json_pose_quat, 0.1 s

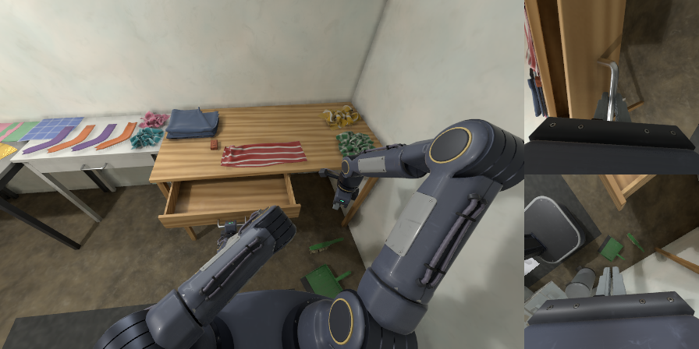R 451 -338 925, 0 0 -100, 87 -49 0, 4. L 514 83 716, 77 0 -64, -64 0 -77, 12. Base. Head -6 49. Camera 51 -10 1600, 65 -6 -75, -10 -100 0
{"right": {"position": [0.451, -0.338, 0.925], "rotation": [0.001, -0.864, -0.503, -0.002], "gripper": 0.004}, "left": {"position": [0.514, 0.083, 0.716], "rotation": [0.300, -0.640, 0.640, -0.301], "gripper": 0.012}, "base": [0.000, 0.000, 0.000], "head": [-0.098, 0.851]}

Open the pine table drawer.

{"right": {"gripper": 0.007}, "left": {"position": [0.511, 0.082, 0.715], "rotation": [0.299, -0.639, 0.642, -0.298], "gripper": 0.000}}
